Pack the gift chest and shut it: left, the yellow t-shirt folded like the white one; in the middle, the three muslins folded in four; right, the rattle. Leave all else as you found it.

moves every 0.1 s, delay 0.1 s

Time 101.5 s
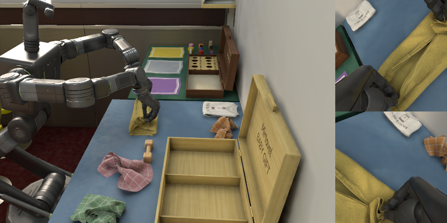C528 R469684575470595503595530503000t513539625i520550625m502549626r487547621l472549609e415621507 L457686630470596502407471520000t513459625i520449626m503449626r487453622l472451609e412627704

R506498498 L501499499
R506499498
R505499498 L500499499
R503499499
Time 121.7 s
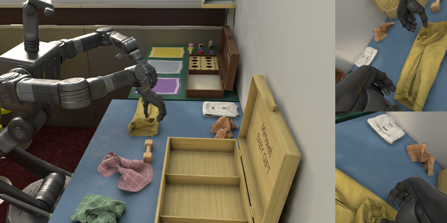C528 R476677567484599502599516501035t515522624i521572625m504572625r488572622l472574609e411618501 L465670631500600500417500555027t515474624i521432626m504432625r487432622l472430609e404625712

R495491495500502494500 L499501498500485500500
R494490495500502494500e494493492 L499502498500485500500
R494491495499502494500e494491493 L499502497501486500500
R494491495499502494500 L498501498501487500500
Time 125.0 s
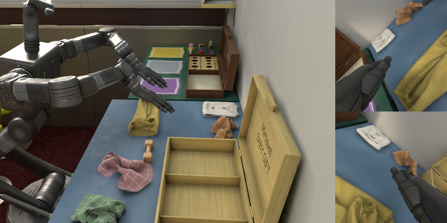C528 R472671562501600500600499498030t557603575i527643597m504653602r482645597l460622586e406614494 L464672630502600500403502524029t555396575i526359600m504346602r482355597l460378585e407625710

R493501497500497497500t498501500 L490501501498511496500
R493502497500496496500 L489502501498513495500i501498497
R493503497500496496500 L489502500498514495500
R493504497500496496500 L490503500497514496500
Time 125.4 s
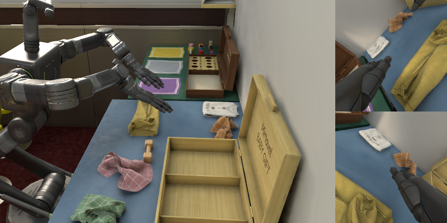C528 R470672562506600500600494502030t556604575i527643597m504653602r482645597l460622586e405615491 L460673630506600498408507538029t555396575i526359600m504346602r482355597l460378585e403627714

R493505497500495496500 L492504501497514496500i500497497
R494505497500495496500t501500500 L493504501497514496500
R494505498501495496500 L494505500497513496500i500497496e488501508
R494506499501495496500t499500500 L494506500497513497500i500498497
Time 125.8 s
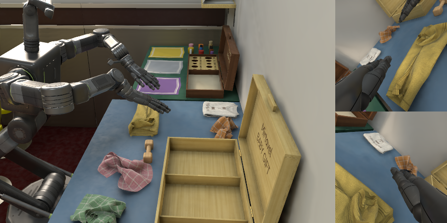C528 R468674561511599501599489509029t556604575i527643597m504653602r482645597l460622586e402617487 L457675630512599492418514556030t555396575i527357598m504346602r482355597l460378585e397629719

R494506499501495496500t497501500 L495506500497514497500i500500499
R495507499501495496500 L496507500497514497500i500501501
R495507498501495495500t499501500 L497507500496513497500
R495508499501494495500t502500500 L497508500496513497500
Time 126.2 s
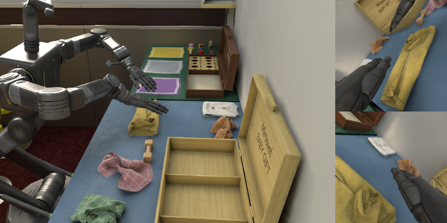C528 R466678560518598503597482517029t554605575i527643597m504653602r482645597l460622586e399621483 L455678630514598484434521572030t555396575i527356597m504346602r482355597l460378585e391631722

R496508499501494496500 L497508499496514497500
R496508499501494496500 L498508499497514498500
R496508499501494496500 L499508500497514498500
R496509499501494496500 L499508499497514497500
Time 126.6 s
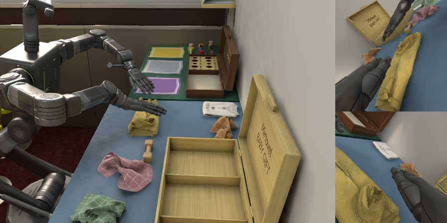C528 R465681560524597507594475525029t555604574i527643597m504653602r482645597l460622586e396625480 L455682630513596476450527582030t555396575i527357597m504346602r482355597l460378585e390633723

R497508499501494495500 L499508499497514497500
R497509500501494495500 L500509499496514498500
R497510502502493495500 L503510498496516499500
R497513503502492495500 L507512497495517499500
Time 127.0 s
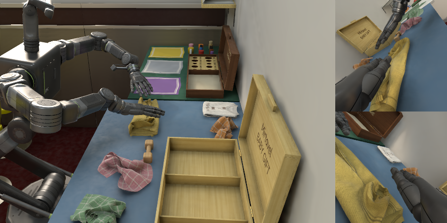C528 R464685560530595510589469533029t556604574i527643597m504653602r482645597l460622586e393630477 L455686629511594468468533589030t555396575i527357597m504346602r482355597l460378585e392638721

R498514504503491495500 L509512496494517498500
R499514506503491495500 L509513496494516499500
R499514505502493496500 L507514496496513499500e516514485
R498514504502496497500e495525499 L504514497497509499500e512510488
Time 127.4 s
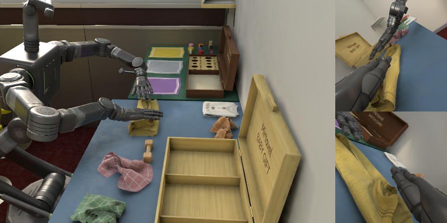C528 R464691563534592518582461543029t556604574i527643597m504653602r482645597l460622586e391636476 L459692628503591459490541591030t555396575i527357597m504346602r482355597l460378585e399646715

R497512503501498498500e492530498 L496514498499505499500
R495512501e491530499 L488514499
R494511501e491527500 L481513500
R493511501e490527501 L477513501
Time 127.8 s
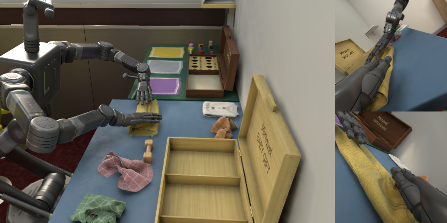C528 R463696564536591519580459545029t556604574i527643597m504653602r482645597l460622586e389646476 L457697627502590457497543590030t555396575i527357597m504346602r482355597l460378585e399648714

R494509501e491524501 L478510501
R495507501e492520502 L481507501
R496505501e494515502 L486505501
R497503501e495510501 L491502501
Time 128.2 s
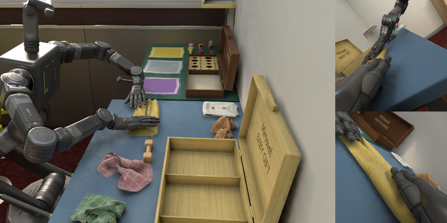C528 R461701564536591519580459544029t556604574i527643597m504653602r482645597l460622586e385655476 L449702627502591458497542590030t555396575i527357597m504346602r482355597l460378585e394649718

Re497506500 L495501500
hold
hold
hold
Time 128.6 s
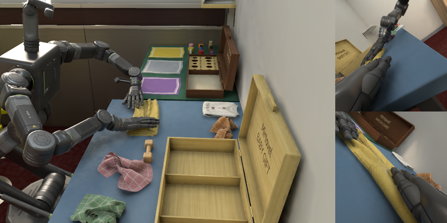C528 R460702565536591519580459544029t556604574i527643597m504653602r482645597l460622586e384658476 L447703627502591458497542590030t555396575i527357597m504346602r482355597l460378585e393649719

hold
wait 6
R499494500 L499495500
R499489500 L498489500
R500482500500499501500 L498483500
